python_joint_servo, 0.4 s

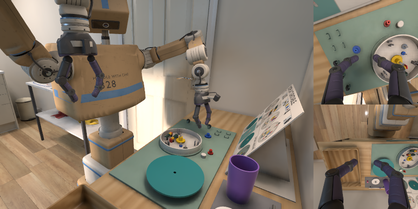R joints -16 146 52 118 -73 54 72, 297 -280 295, 0 0 -100, 0 100 0, 40, tips 0 -29 146, 0 28 146. L joints 115 20 -118 98 -63 10 -115, 452 180 85, 16 -4 -99, -21 -98 1, 35, tips 0 26 146, 0 -25 146. Torso joints 454. Base. Camera 705 -500 410, -58 75 -32, 79 61 1
right.servo_j([-0.272, 2.551, 0.905, 2.065, -1.271, 0.938, 1.265])
right.gripper.move(0.040)
right.move_thumb(0.000, -0.029, 0.146)
right.move_index(0.000, 0.028, 0.146)
left.servo_j([2.011, 0.348, -2.056, 1.706, -1.102, 0.178, -2.006])
left.gripper.move(0.035)
left.move_thumb(0.000, 0.026, 0.146)
left.move_index(0.000, -0.025, 0.146)
torso.move(0.454)
base.move(0.000, 0.000, 0.000)

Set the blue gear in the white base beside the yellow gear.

right.move_index(0.000, 0.028, 0.147)
left.servo_j([1.955, 0.401, -2.113, 1.634, -1.054, 0.149, -2.127])
left.move_index(0.000, -0.026, 0.146)
